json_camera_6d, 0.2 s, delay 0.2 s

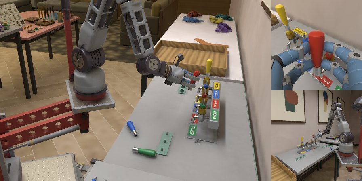R 257 -46 1214, 83 22 52, 40 42 -82, 18, tips 18 -17 145, 18 17 146, -18 14 144, -18 -13 144. Base. Camera 700, 2 -89 -45
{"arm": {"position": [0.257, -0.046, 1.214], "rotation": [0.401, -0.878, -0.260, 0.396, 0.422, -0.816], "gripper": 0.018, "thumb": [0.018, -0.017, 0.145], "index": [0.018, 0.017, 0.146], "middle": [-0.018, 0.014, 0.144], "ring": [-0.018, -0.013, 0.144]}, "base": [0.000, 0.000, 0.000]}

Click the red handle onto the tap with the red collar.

{"arm": {"position": [0.306, -0.063, 1.190], "rotation": [0.091, -0.901, -0.425, 0.181, 0.435, -0.882], "gripper": 0.003, "thumb": [0.018, 0.014, 0.128], "index": [0.018, -0.027, 0.115], "middle": [-0.018, -0.025, 0.118], "ring": [-0.018, 0.025, 0.118]}, "base": [0.000, 0.000, 0.000]}
